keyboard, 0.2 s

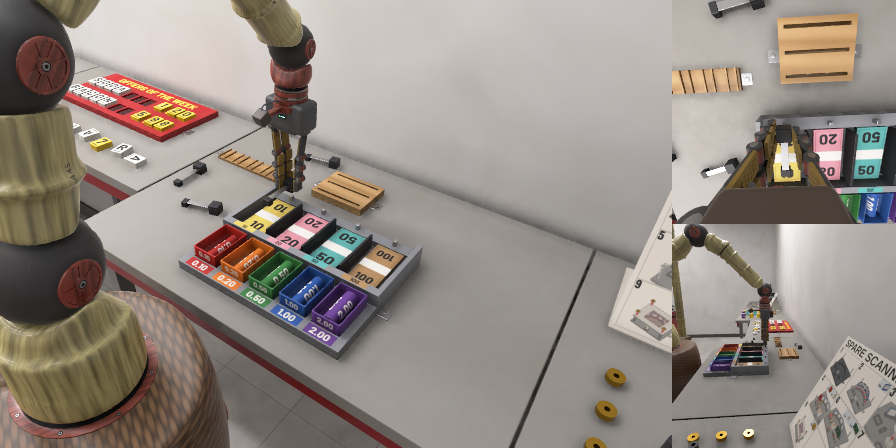R -72 556 895, -2 100 -1, 82 1 -57, 23. Base. Camera 630, 2 60 80, 100 -4 0

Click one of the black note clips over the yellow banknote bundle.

> a1 f7 x10
